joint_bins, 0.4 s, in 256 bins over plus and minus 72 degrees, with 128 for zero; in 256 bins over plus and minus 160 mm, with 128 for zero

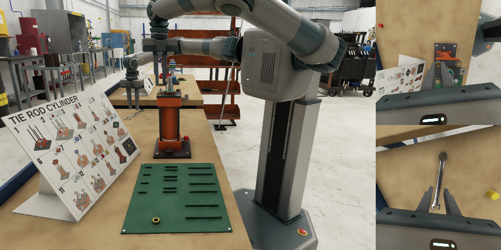R joints 108 82 -123 95 -89 74 -29, 483 -627 45, 0 0 -100, -66 76 0, 34. L joints 113 -2 -98 85 -66 84 154, 536 -141 269, 0 0 -100, -94 34 0, 16. Torso joints 636. Base. Camera 962 745 430, -50 -80 -33, -85 53 1

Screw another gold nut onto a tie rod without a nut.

128 128 128 128 128 128 128 68 128 128 125 129 129 125 145 0 128 128 128 128
